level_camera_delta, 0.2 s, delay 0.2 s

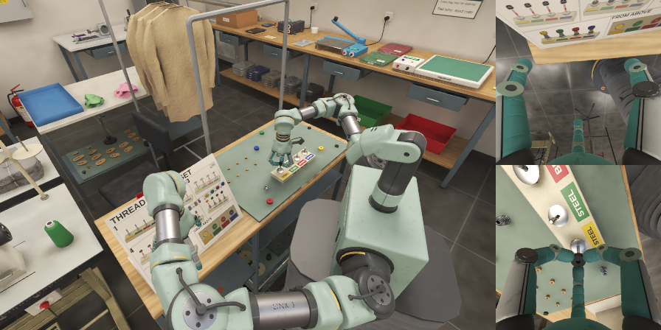R 134 781 893, 0 100 0, -27 0 -96, 17, tips 0 -16 132, 14 8 131, -15 8 132. L -203 658 404, 0 100 0, 36 0 93, 142, tips 0 82 147, 71 -41 147, -71 -41 147. Base. Camera 1664, -2 66 75, 100 3 0

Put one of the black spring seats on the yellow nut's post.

R500525500500500500485t500503498i497498499m504497497 L500500500500500500500 B500500500
